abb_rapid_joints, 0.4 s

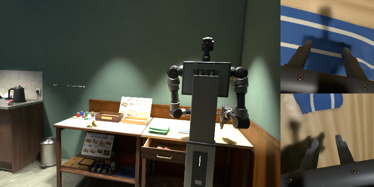R joints -18 5 -16 124 13 -82 -89, 355 -196 911, 37 9 -92, 93 3 38, 33. L joints 9 0 -53 90 45 -89 9, 404 36 853, 18 0 -98, 1 -100 1, 62. Torso joints 939. Base. Camera -1644 58 1423, 95 28 -12, 28 -96 3
T_ROB_R: MoveAbsJ [-18.3,4.9,-15.9,123.6,12.7,-81.9,-89.0], vmax, fine, tool0;
T_ROB_R: g_MoveTo 33.4;
T_ROB_L: MoveAbsJ [9.3,-0.3,-53.4,89.7,45.5,-88.6,8.6], vmax, fine, tool0;
T_ROB_L: g_MoveTo 61.6;
Set_torso [939.1];
Set_base [0.0,0.0,0.0];

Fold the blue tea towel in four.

T_ROB_R: MoveAbsJ [-18.3,4.9,-15.9,123.6,12.7,-82.0,-89.0], vmax, fine, tool0;
T_ROB_L: MoveAbsJ [9.1,-1.0,-52.5,88.9,45.6,-88.5,8.9], vmax, fine, tool0;
